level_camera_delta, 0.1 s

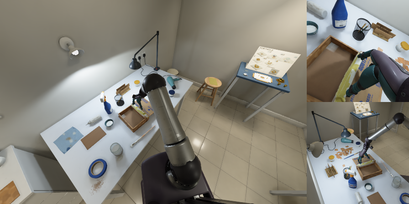R -147 747 596, 1 96 -29, -73 20 66, 96, tips 15 -13 123, 24 105 125, 6 107 125, -10 40 66, -22 39 59. Base. Camera 848, 0 76 65, 100 0 0

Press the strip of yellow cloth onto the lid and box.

R495513507t500500500i500501500m500500500r500500500l500500500 B500500500
